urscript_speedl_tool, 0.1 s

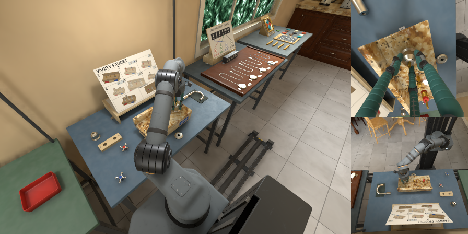R 7 696 721, 1 100 0, 91 0 -40, 40. Base. Camera 807, 0 74 67, 100 0 0

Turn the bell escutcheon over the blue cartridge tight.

speedl(in_tool([0.000, 0.000, 0.000, 0.00, 0.00, 0.03]), a=5)
rq_move(152)
set_base([0.000, 0.000, 0.00])
